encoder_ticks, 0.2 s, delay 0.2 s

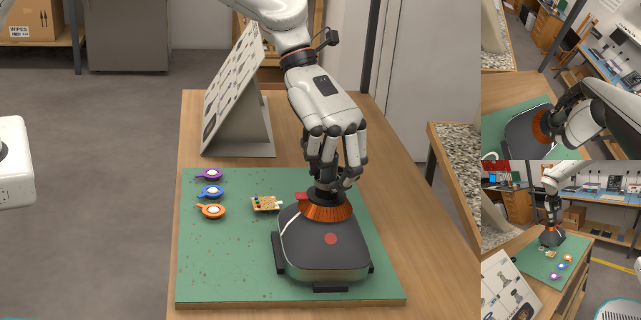R joints 23 33 84 -55 55 61, 674 -358 195, -1 1 -100, 26 -97 -1, 42, tips 21 34 177, 34 97 178, 9 97 178, -14 60 83, -30 58 75. Torso joints 522. Base. Camera 173 -1197 720, 33 82 -46, 93 -35 3
2308,2420,3005,1425,2669,2746,42,21,34,177,34,97,178,9,97,178,-14,60,83,-30,58,75,522,0,0,2048

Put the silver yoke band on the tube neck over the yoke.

2305,2427,3002,1414,2676,2757,26,22,41,176,33,92,177,9,95,178,-14,60,83,-30,58,75,522,0,0,2048
